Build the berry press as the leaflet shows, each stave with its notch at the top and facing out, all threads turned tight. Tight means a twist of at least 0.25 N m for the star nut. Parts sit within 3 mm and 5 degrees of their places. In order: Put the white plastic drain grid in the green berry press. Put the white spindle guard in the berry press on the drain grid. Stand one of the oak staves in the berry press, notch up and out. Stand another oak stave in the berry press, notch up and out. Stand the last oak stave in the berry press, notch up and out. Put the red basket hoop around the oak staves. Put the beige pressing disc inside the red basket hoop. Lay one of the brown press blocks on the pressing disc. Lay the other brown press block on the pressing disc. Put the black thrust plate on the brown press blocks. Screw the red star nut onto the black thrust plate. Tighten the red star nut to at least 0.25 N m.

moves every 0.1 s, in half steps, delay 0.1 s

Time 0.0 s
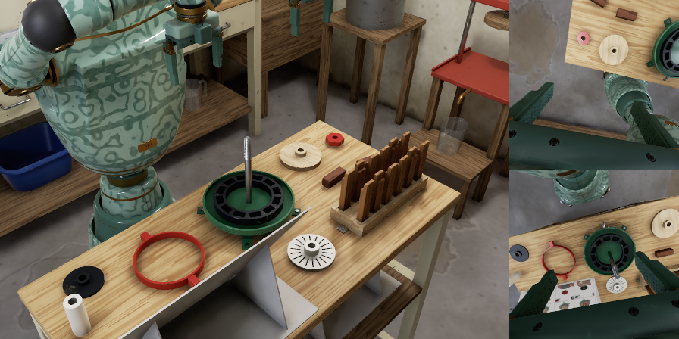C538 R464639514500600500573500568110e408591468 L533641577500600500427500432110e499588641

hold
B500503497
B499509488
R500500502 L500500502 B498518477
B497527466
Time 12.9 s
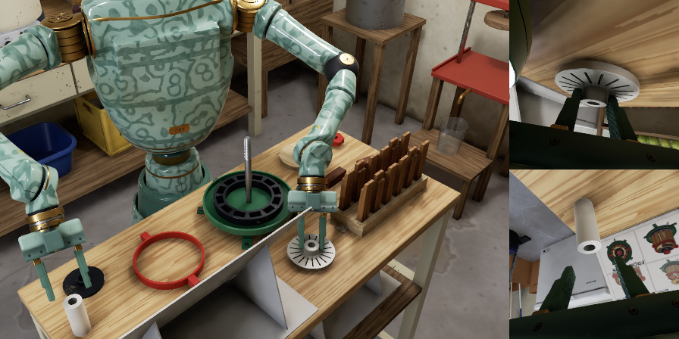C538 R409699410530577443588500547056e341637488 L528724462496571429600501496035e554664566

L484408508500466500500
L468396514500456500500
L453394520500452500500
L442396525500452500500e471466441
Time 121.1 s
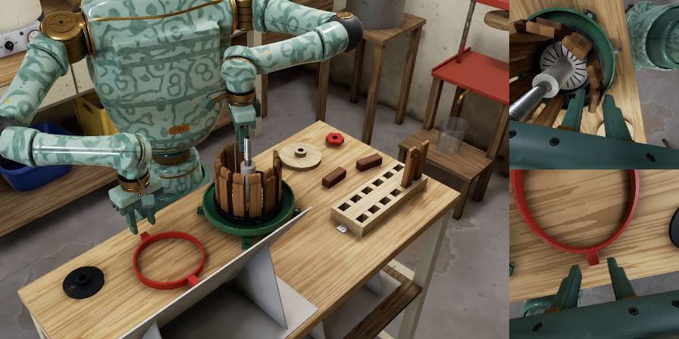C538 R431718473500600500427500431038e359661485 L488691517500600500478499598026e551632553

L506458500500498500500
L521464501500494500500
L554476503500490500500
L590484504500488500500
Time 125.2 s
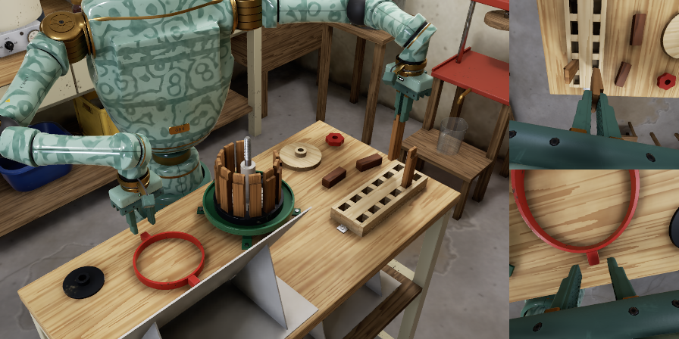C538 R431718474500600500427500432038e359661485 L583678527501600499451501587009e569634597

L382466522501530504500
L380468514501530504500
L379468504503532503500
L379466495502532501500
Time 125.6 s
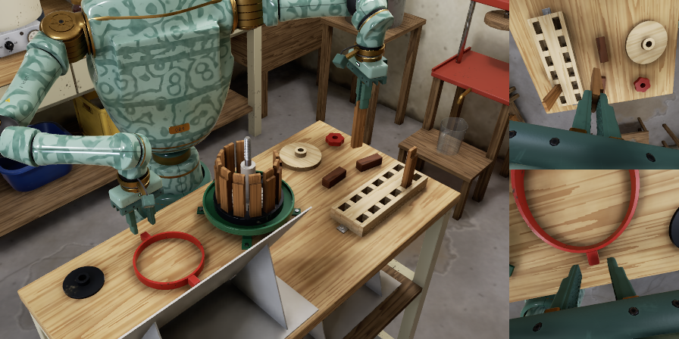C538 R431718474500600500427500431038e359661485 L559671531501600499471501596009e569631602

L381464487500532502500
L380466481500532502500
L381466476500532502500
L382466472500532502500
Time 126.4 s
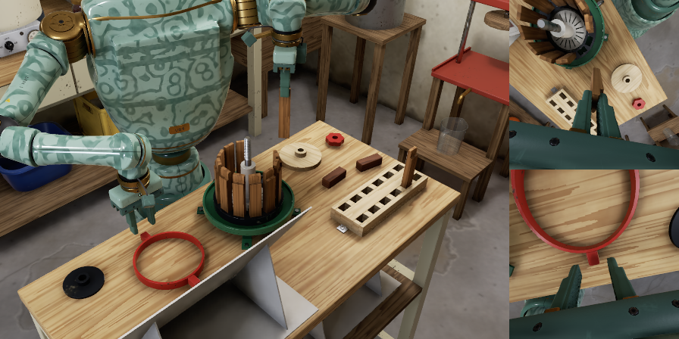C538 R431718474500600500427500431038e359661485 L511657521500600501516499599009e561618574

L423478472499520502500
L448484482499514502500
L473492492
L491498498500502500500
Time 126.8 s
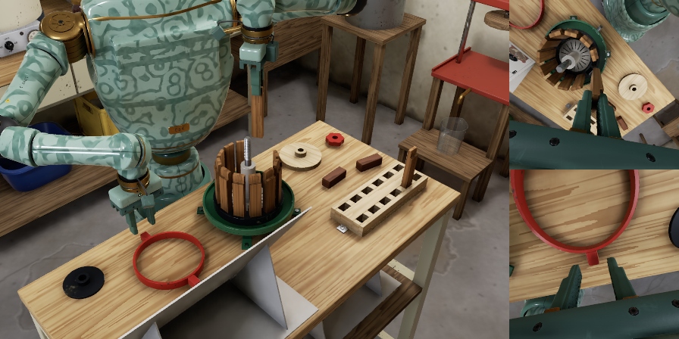C538 R431718473500600500427500431038e359661485 L497653516500600500529500596009e553613561

hold
hold
L500518502
L500542502
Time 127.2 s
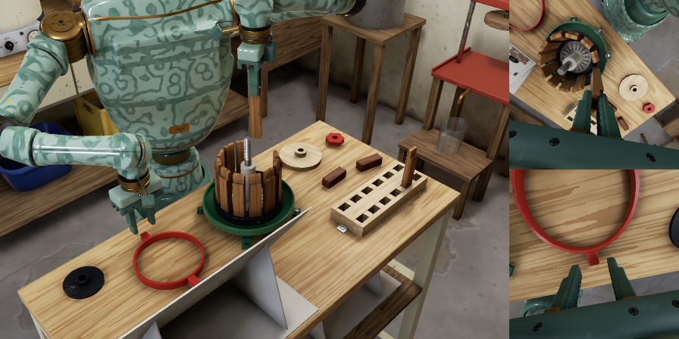C538 R431718473500600500427500431038e359661485 L497653516500600500529500596009e552613560

L500572502
L500594500
L500602500
L500596502498500500500
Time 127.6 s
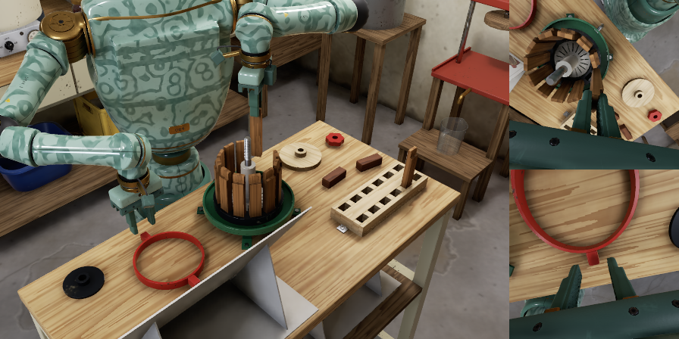C538 R431718473500600500427500431038e359661485 L497670516500600501529499596009e554623559

L500574502
L500550502
L499534502
L499530502
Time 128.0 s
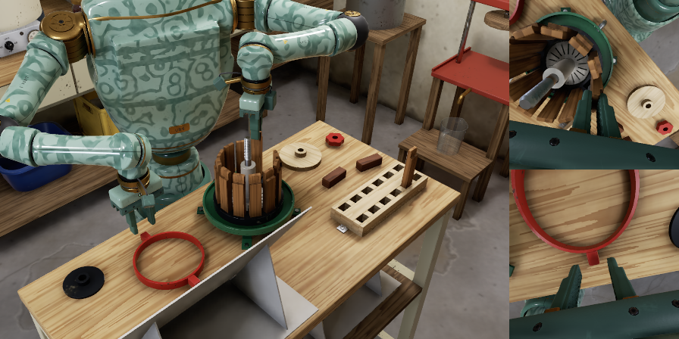C538 R431718473500600500427500431038e359661485 L497684516500600500529500596009e555634559

L500530500
L500530500
L500518500
hold
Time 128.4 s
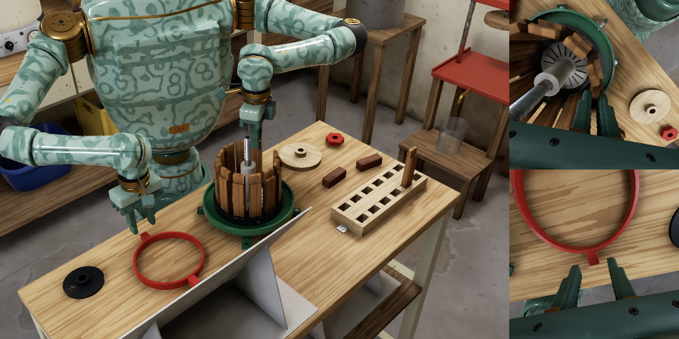C538 R431718473500600500427500431038e359661485 L497691516499600500529500596009e555639559

L499500502
hold
L500500502500500500517
hold
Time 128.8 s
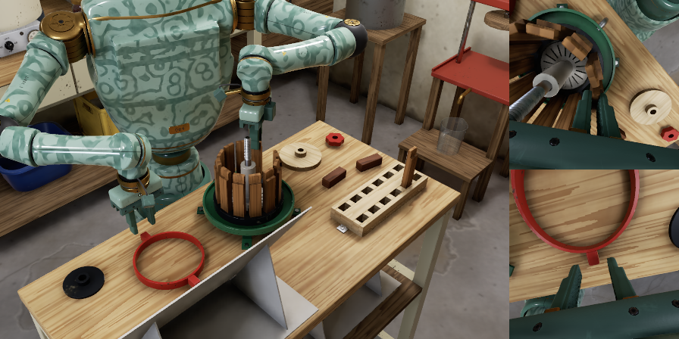C538 R431718473500600500427500431038e359661485 L497691516500600500529501596009e555639559

hold
hold
L498496500
L498480500
L500464500
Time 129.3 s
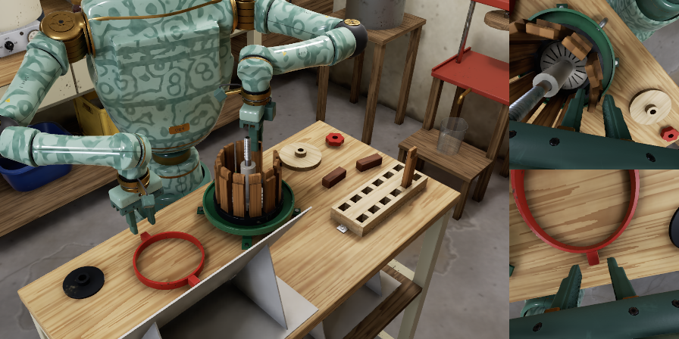C538 R431718474500600500427500431038e359661485 L497690516500600500529500596026e555639559

L506458500500494500500
L519464501500488500500
L549474500500480500500
L582484500500472500500
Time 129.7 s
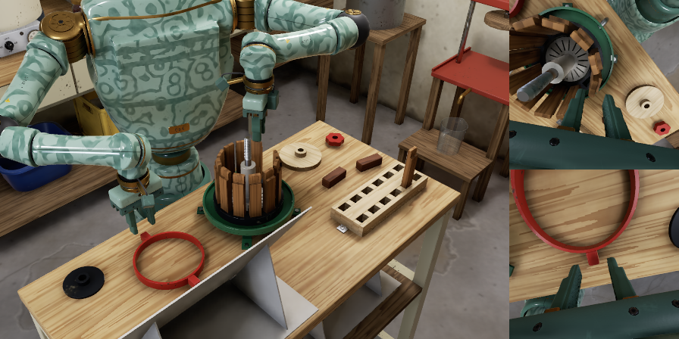C538 R431718473500600500427500431038e359661485 L499683516500600500524500597026e556634560

L610492501500466500500e538506569
L622498500500464500504
L624502500502464500500
L626502499502466500500
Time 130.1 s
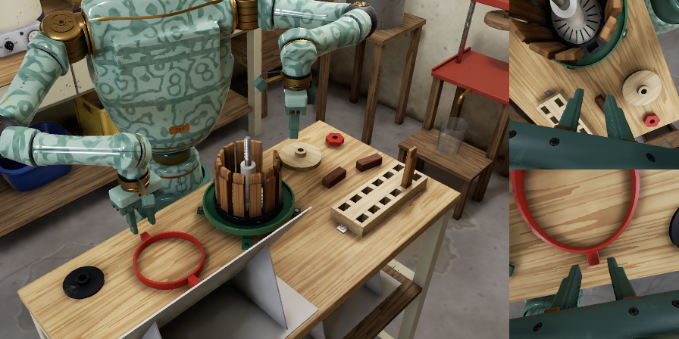C538 R431718474500600500427500431038e359661485 L522681516499600500499500600030e563634573

L626504501500466500500
L626506501500466498500
L626506499500464498500
L626506499500464498500
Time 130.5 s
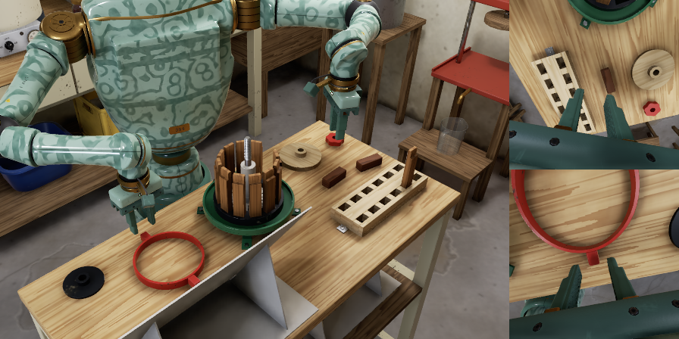C538 R431718474500600500427500431038e359661485 L549682516499600500475500597030e567635585

L626508499500466498500
L626510499500466498500
L623512498500464498500
L615514500500466498500
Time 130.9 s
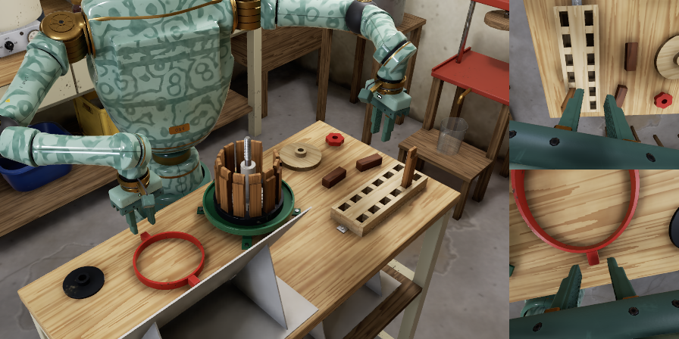C538 R431718474500600500427500431038e359661485 L575684516499600500451499587030e568637588

L593516499500470498500
L566518500499478496500
L534530498499484496500
L512542497500490498500
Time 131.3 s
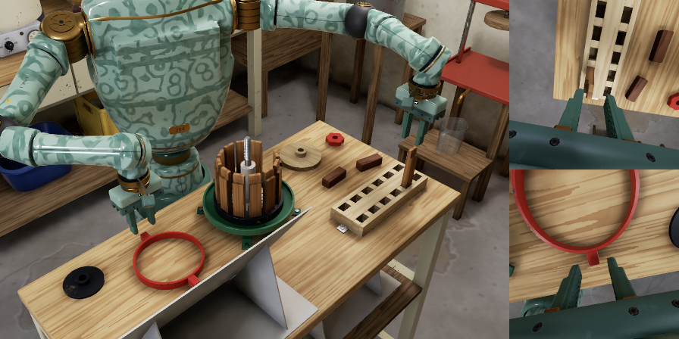C538 R431718473500600500427500431038e359661485 L593688516499600500435500576030e567638584

L500546498
L500540500500498498500
L500524500
L498508500500500500470
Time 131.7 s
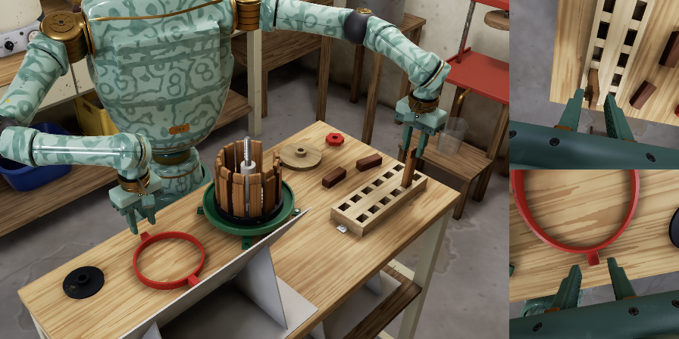C538 R431718473500600500427500431038e359661485 L594697516500600500432500573030e566642583

hold
hold
hold
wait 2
L500478500
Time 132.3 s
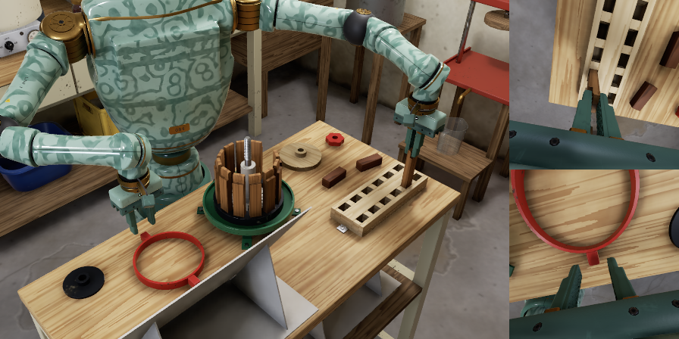C538 R431718473500600500427500431038e359661485 L594697516500600500432500573009e566642583

L498456500
L494442501500492500500
L487442505500484500500
L459446510500470500500
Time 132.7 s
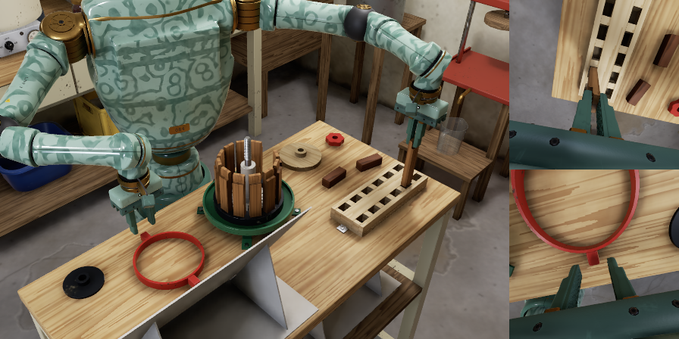C538 R431718473500600500427500431038e359661485 L593689516500600500429500571009e567639583

L426452517500458500500
L399454525500448500500
L382458530500444502500
L375462527501442504500
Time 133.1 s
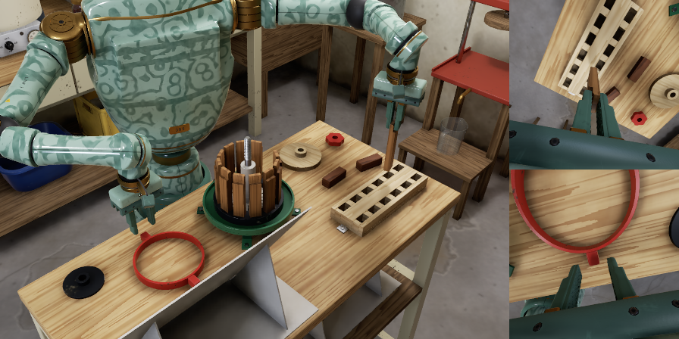C538 R431718474500600500427500431038e359661485 L577679520502600499411502545009e568634590

L372462524501442504500e500460515
L372460516501442504500e497456495
L373458505501440504500e492458475
Re500500502 L374458493503440503500e484452454
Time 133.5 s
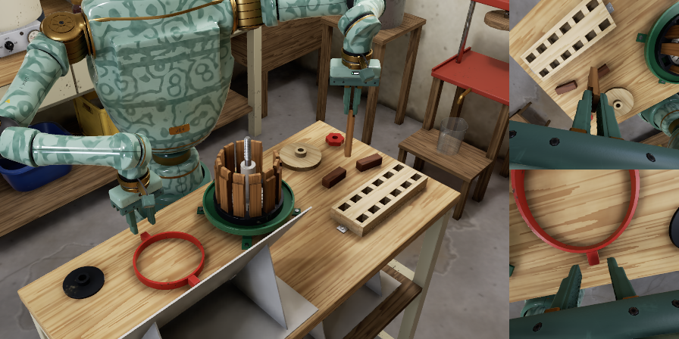C538 R431718474500600500427500431038e359662485 L551671524501600499400501505009e568627594

L374454482500440502500
L374454476500440502500
L378452467500442502500
L385456463500444502500
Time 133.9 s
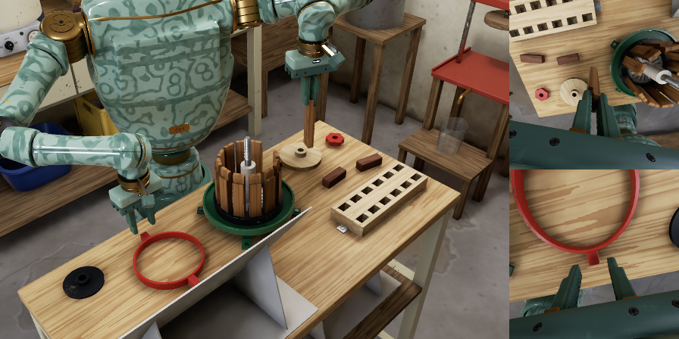C538 R431718474500600500427500432038e359662485 L525661520500600501407501462009e564615583

L396458462500448500500
L420466469498462500500
L447478478499476502500
L474488488499486502500
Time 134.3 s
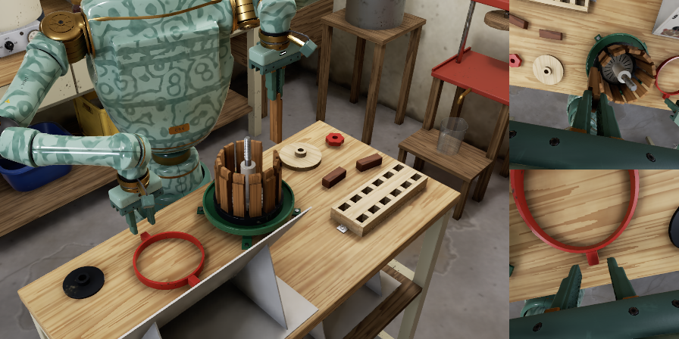C538 R431718473500600500427500431038e359662485 L506654512501600501424502435009e552602569

hold
hold
L499500502
L499502502
L499518502
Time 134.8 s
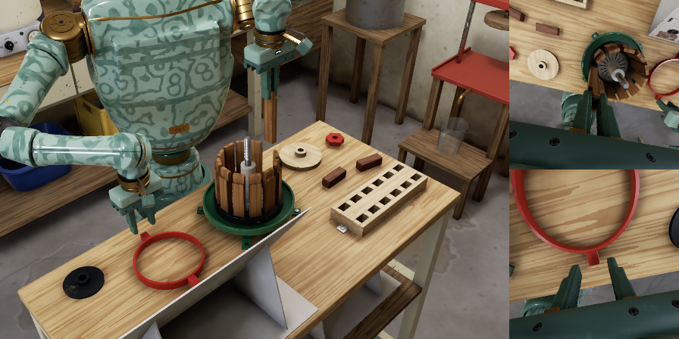C538 R431718474500600500427500431038e359662485 L505653511500600501427501432009e550600567

L500542502
L500572502
L500594500
L500602500
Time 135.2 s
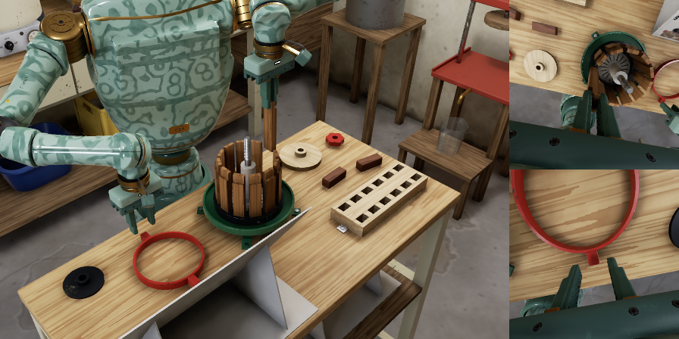C538 R431718474500600500427500431038e359662485 L504662512500600501427501432009e552604566

L499596502499500502500e517562487
L499574502e512552489
L500550502
L500534500
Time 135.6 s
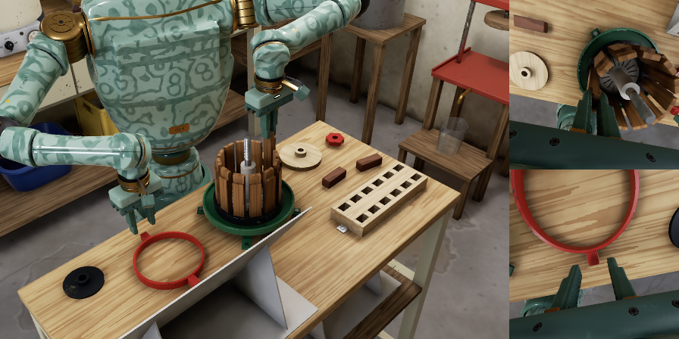C538 R431718473500600500427500431038e359662485 L504681512499600501427500432009e555616563

L498530500
L499530502
L500528502
L500518502
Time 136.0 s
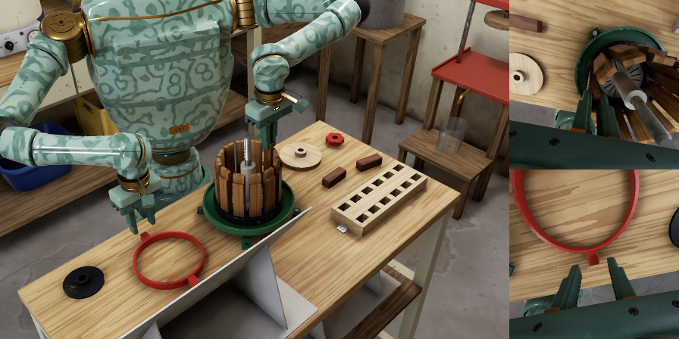C538 R431718473500600500427500431038e359662485 L504688512499600500427500432009e555620562

hold
hold
hold
R500510502
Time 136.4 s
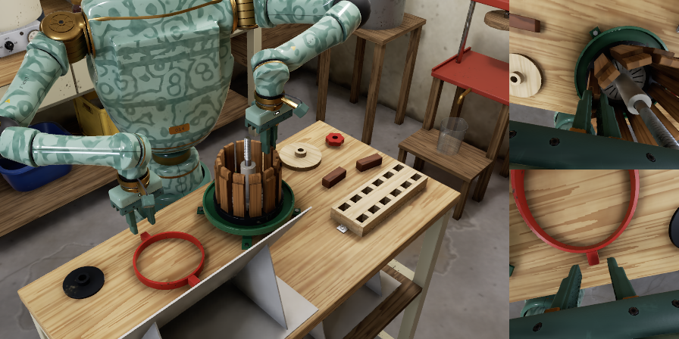C538 R431718474500600500427500431038e359662485 L504691512499600500427500432009e556622561

R500522502
R500536502500498500500
R499542502
R499538502
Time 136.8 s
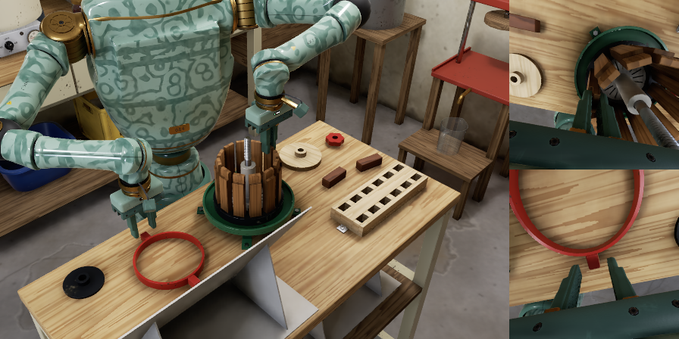C538 R431722474500600500428500431038e360664486 L504691512499600500427500432009e556622561

R499528502
R500514500
R500506500
hold
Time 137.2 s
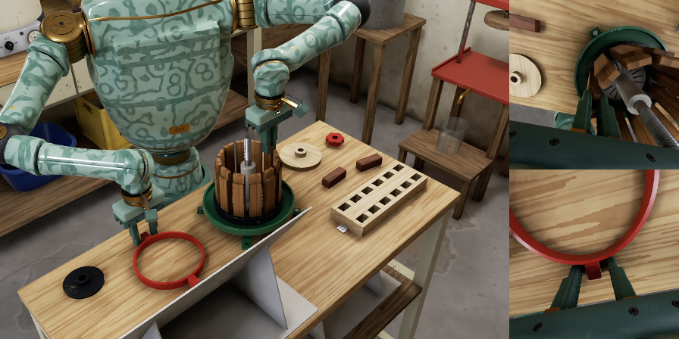C538 R431728474500600500428500431038e360667487 L504691512499600500427500432009e555622561

hold
R500498500500500500462
hold
hold
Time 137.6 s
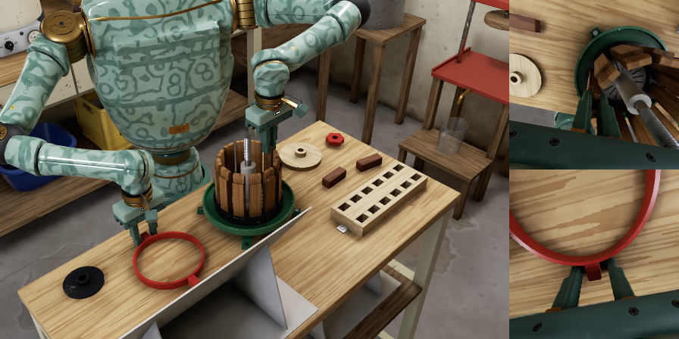C538 R431729474500600500428500431020e360667487 L504691512499600500427500432009e555622561

hold
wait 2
L498500500500500500517
hold
hold
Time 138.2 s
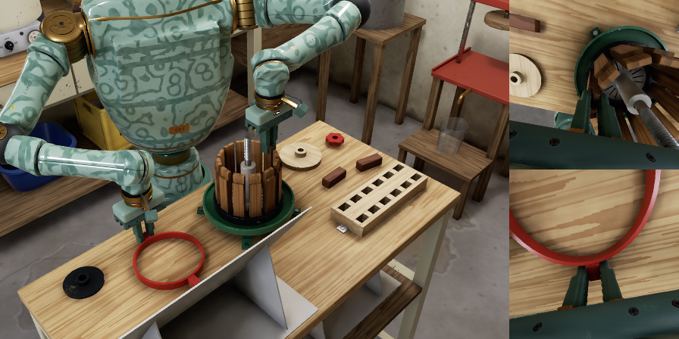C538 R431729474500600500428500431018e360667487 L504691512499600501427500432025e555622561

hold
R500490502500498500500
R500472502500496500500
R500444500500486500500 L500490502
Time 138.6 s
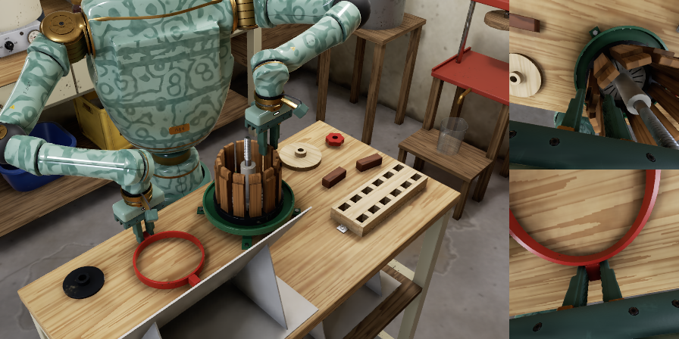C538 R431727474500600500428500430018e360667487 L504691512499600501427500432026e555622561

R500414500500470500500 L500474502500502500500
R500394500500456498500 L502462501500512500500
R500382500500448498500 L505460503500528500500
R500376500498444500500 L511458503500550500500
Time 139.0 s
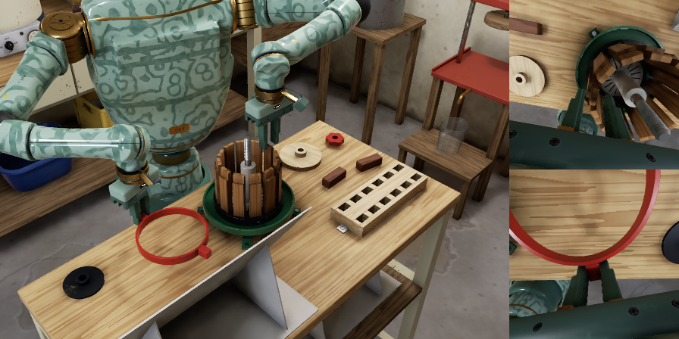C538 R431709474500600500447500415018e359657484 L505685512499600501423500436026e555619562

R502374500498444500500 L522454507500568500500
R504376501500442500500 L533452508500580500500
R509376502500440500500 L537450509500584500500
R526386506500436500500 L538452511501586498540
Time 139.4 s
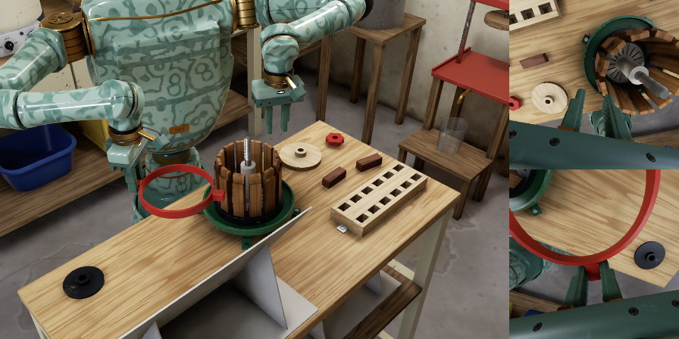C538 R431684474500600500487500401018e359640481 L510676513499600500402499482026e558618566

R554404511500432498500 L538452511501586498540
R582434516500432498500 L538452511500586500540
R604466521500436500500e603472493 L540452511500586500516
R613490523500442500500 L540452511500584498500
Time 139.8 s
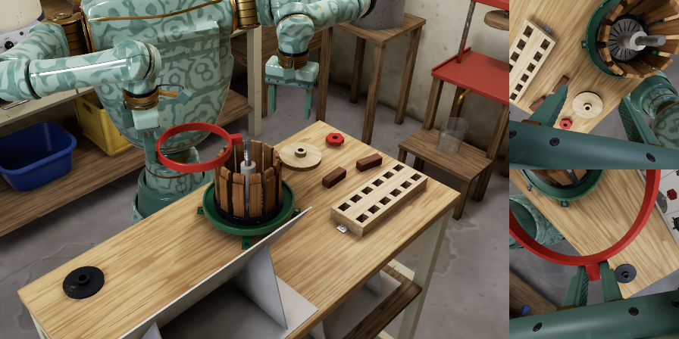C538 R444667476500600500535500406018e370625480 L518666515499600500410499543080e561619572

R609502524500448498500 L537454509500582498500
R589504519501458496500 L531460509500570500500e506506509
R563502513501470496500 L522470507500552500500e503508505
R535502508499484496500 L513482503500530498500
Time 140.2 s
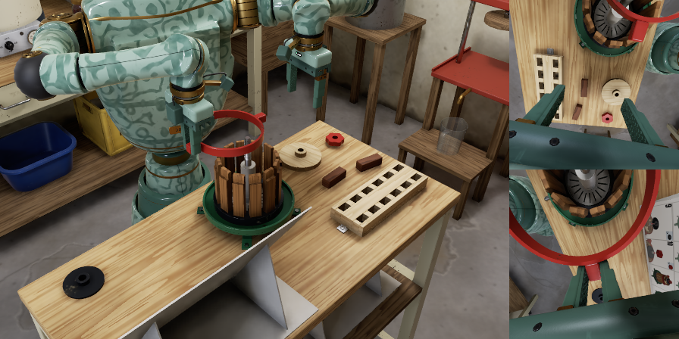C538 R465667481499600500565501424018e392622481 L525657517499600500445499584080e562620576

R513500503500494498500 L504492501501512498500
hold
L498500500500500500500
hold
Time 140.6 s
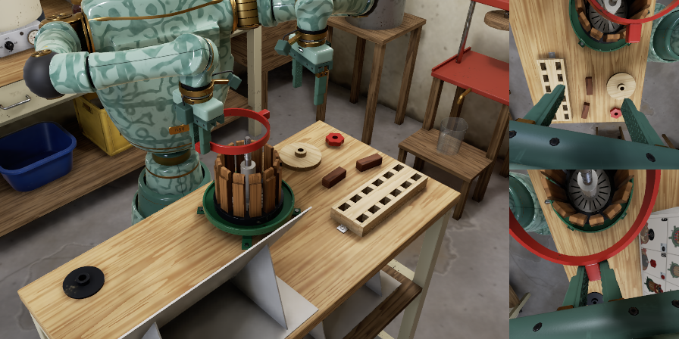C538 R468667481500600500569500428018e396622482 L526655517500600501454499589080e563620576

L499500502
R505506503501500498500
R514522505
R524542506
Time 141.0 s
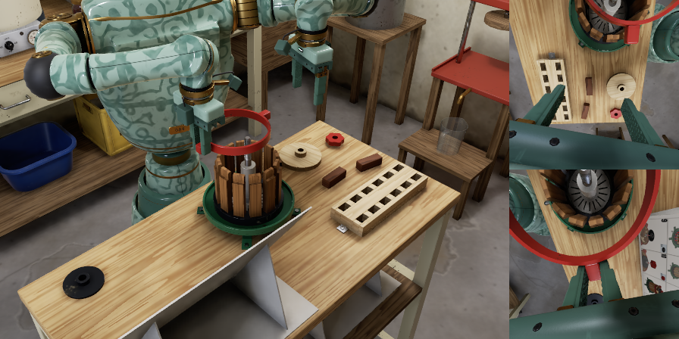C538 R468668482500600500569500428018e396623481 L526655517500600500454500589080e563620576

R533558508
R531558509501500498500
R520544505
R507532502
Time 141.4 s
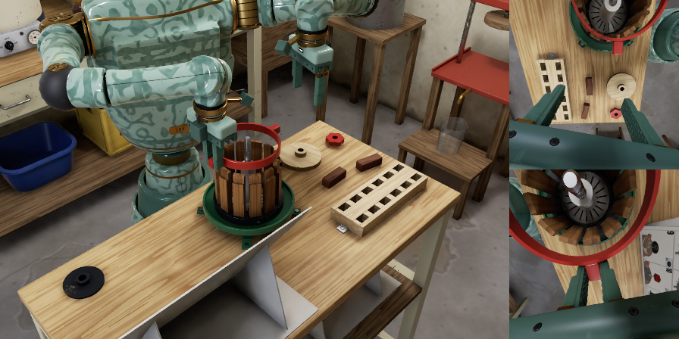C538 R474680483500600501569500427018e402629482 L527655517500600500453500589080e563620576

R500526502
R499524502500500498500
R500522502
R499522502
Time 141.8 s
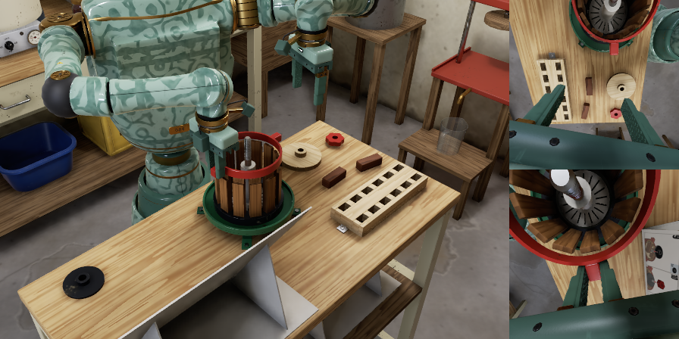C538 R475686483501600500569500427018e402633482 L526655517500600500453500589080e563620576

R499520502
R500514500
R500506500
hold
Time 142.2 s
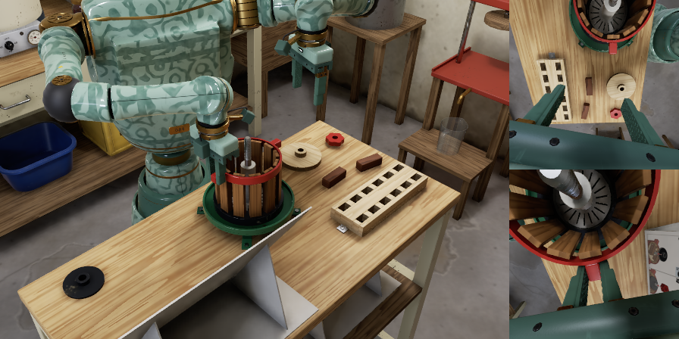C538 R475690483501600501569500427018e402636482 L526655517500600500453500589080e563620576

hold
hold
R500500500500500500517
hold
hold
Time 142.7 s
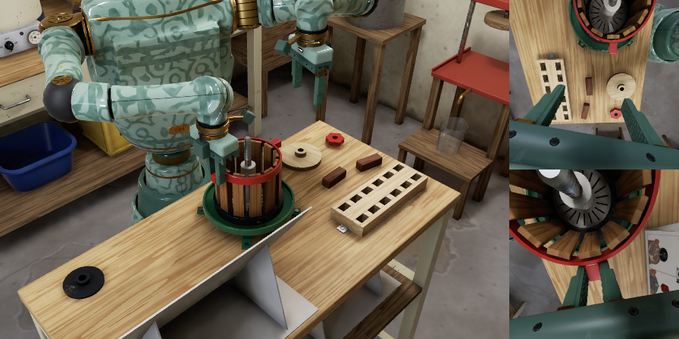C538 R475690483501600501569500427031e402636482 L526655517500600500453500589080e563620576

hold
R499490502
R499474502
R498462500
R496460499e498482500
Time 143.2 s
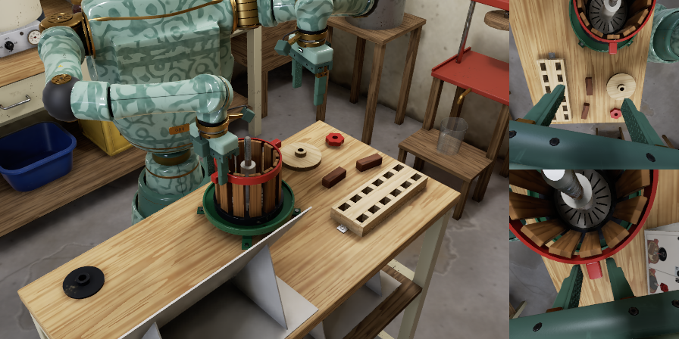C538 R475688483501600501569500427035e402635482 L526655517500600500453500589080e563620576

R480462495
R456468490
R432472484
R414472478
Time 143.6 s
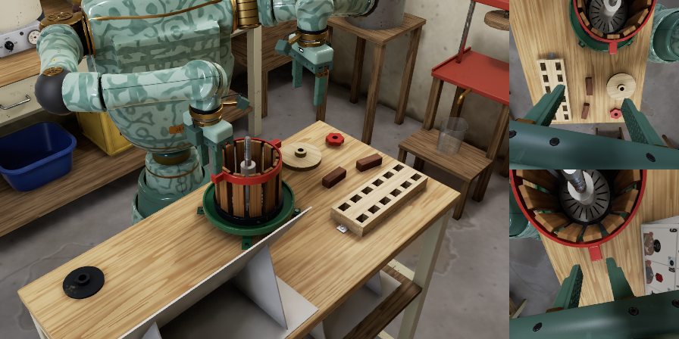C538 R471680482501600500569500427035e398631481 L527655517500600500453500589080e563620576

R418476479499500502525
R437484487
R464490495
hold
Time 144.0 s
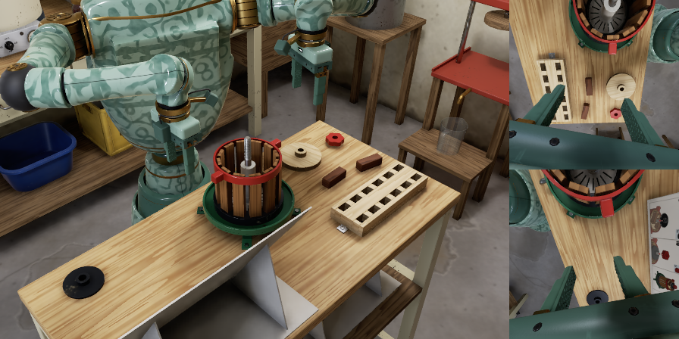C538 R455675478501600500569499427060e382627479 L526655517500600500453500589080e563620576

hold
R500500500
hold
hold
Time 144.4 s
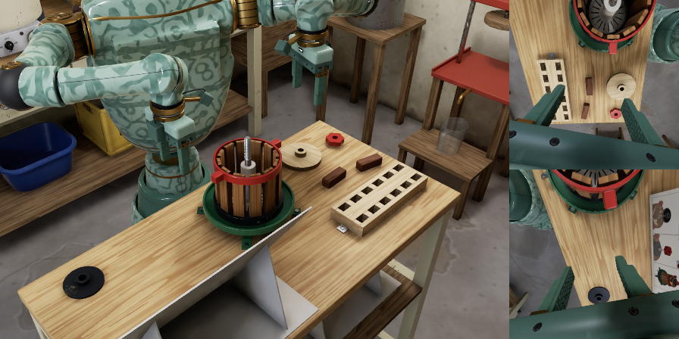C538 R453675477500600500569500427060e381627479 L526655517500600500453500588080e563620576

hold
B500499504
B501494515
B502488530
B503482545
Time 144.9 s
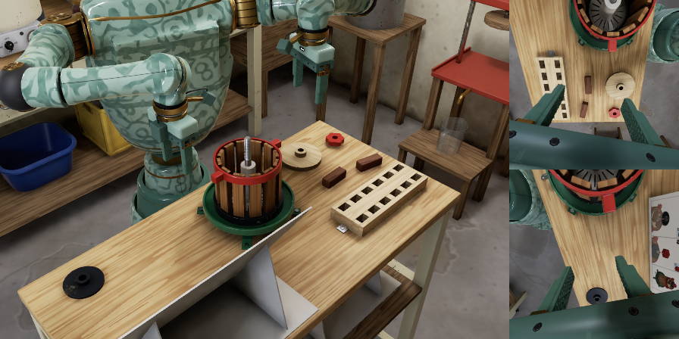C538 R455675477500600500571500429060e382627478 L527655519500600500451500587080e562620578

B504478558
B504475567
B505473572
B505472572
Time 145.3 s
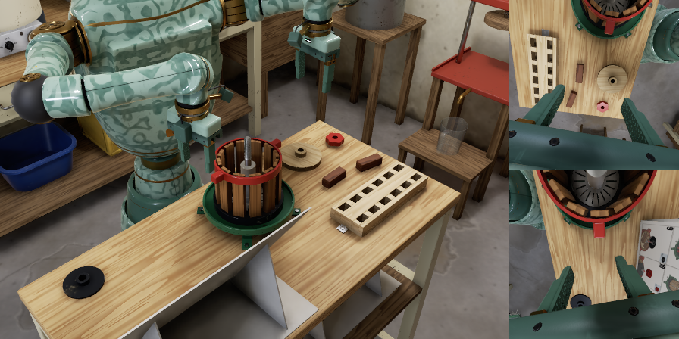C538 R467675478500600500582500443060e394627467 L531655532500600500437500577080e556620594

B505473569
B504476561
B503481550
B502486536
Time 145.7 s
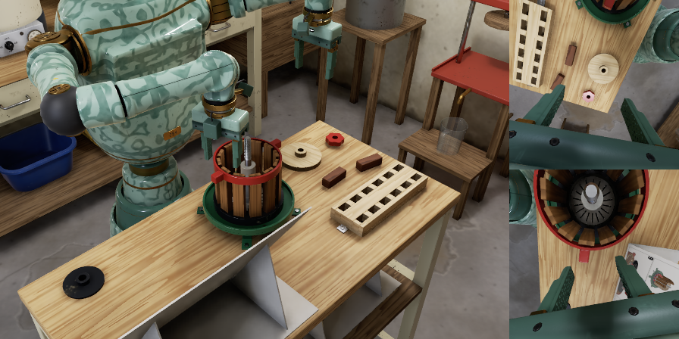C538 R480675481500600500591500459060e411627456 L533655546500600500423500564080e545620613

B501492519
hold
hold
hold
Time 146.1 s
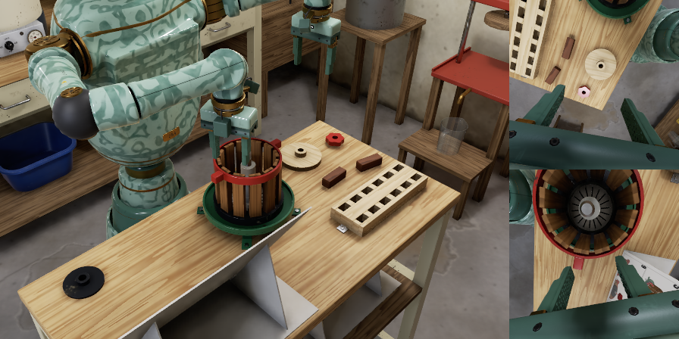C538 R483675483500600500593500464060e417627453 L532655550500600500420500560080e540620619

R482506492500500500490 L499516502500500500474
R460514481 L495538505500498500500
R432526468500498500500 L492566508
R411534457 L492590510500496500500
